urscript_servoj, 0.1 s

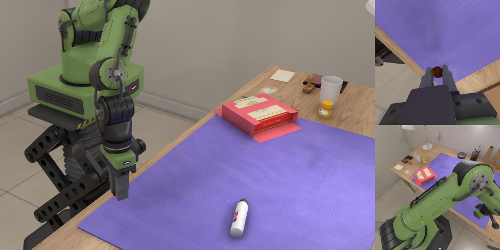R joints 21 61 -35 96 -34 25 -87, 363 -268 64, 0 0 -100, 89 -45 0, 24. Torso joints 230. Camera 966 -978 750, -45 76 -48, 85 52 3
servoj([0.3579, 1.0572, -0.6189, 1.6689, -0.5878, 0.4310, -1.5226])
rq_move(191)
set_torso([0.230])

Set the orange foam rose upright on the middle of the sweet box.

servoj([0.3408, 1.0453, -0.6184, 1.6879, -0.5832, 0.4289, -1.5170])
rq_move(195)
